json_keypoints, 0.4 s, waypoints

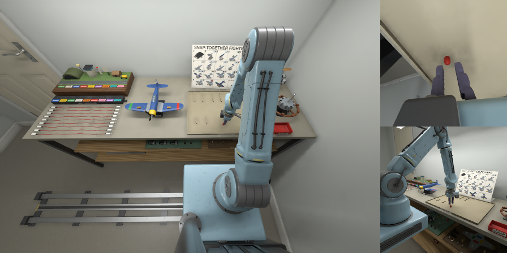R 461 -41 48, 0 0 -100, 99 -17 0, 20. Base. Camera 8 184 722, 53 0 -85, -1 -100 0
{"arm": {"points": [461.0, -41.3, 167.6, 441.4, -38.0, 47.6, 481.2, -44.9, 47.7]}, "base": [0.0, 0.0, 0.000]}

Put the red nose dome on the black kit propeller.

{"arm": {"points": [461.2, -41.1, 142.5, 441.7, -37.9, 22.5, 481.4, -44.8, 22.6]}, "base": [0.0, 0.1, 0.000]}
